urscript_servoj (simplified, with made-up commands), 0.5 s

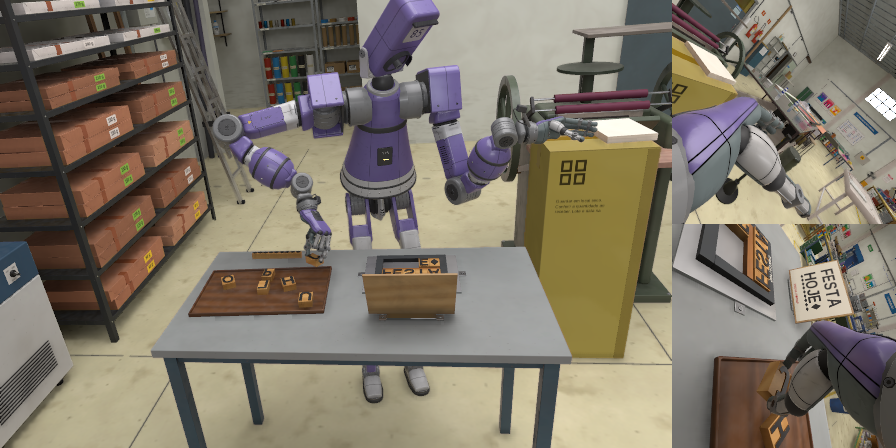R joints 72 88 -104 139 -9 -45 51, 324 -287 80, 27 -33 -91, 78 63 0, 28, tips 15 17 124, 15 75 126, 7 44 67, -10 40 59. L joints 35 7 20 132 118 79 -68, 389 509 387, 71 69 -14, 69 -72 -6, 96, tips 15 12 123, 21 -106 124, 4 -106 125, -13 -107 122. Torso joints 465. Base. Camera 1723 -324 820, -91 7 -42, 12 99 -9
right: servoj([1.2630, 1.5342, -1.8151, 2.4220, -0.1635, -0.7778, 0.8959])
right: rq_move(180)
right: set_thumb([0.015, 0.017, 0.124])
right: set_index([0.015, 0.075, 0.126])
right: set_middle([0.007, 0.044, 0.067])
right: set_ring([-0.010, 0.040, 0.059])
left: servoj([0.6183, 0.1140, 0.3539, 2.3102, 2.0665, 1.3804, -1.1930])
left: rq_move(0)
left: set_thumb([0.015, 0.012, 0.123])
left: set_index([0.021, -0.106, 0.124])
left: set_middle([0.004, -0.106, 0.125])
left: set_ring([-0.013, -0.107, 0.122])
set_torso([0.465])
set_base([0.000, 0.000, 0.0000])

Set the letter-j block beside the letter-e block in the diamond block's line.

right: servoj([1.5246, 1.4299, -1.8497, 2.2992, 0.3993, -0.4749, 0.1932])
right: rq_move(220)
right: set_thumb([0.015, 0.030, 0.122])
right: set_index([0.016, 0.062, 0.124])
right: set_middle([0.007, 0.044, 0.064])
right: set_ring([-0.010, 0.042, 0.057])
left: servoj([0.6169, 0.1134, 0.3541, 2.3087, 2.0663, 1.3796, -1.1917])
set_base([0.000, 0.000, -0.0001])
